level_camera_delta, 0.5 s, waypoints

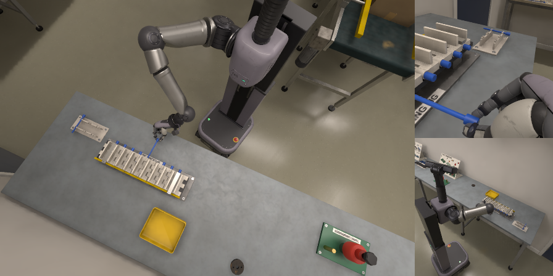R -185 852 240, -27 75 -60, -91 1 42, 2, tips 13 28 104, 13 48 106, 5 38 53, -8 36 47. Base. Camera 912, 5 96 28, 100 -5 0

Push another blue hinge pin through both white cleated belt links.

R498500495500500500498t501511496i503486494m500500500r500500500 B500500500
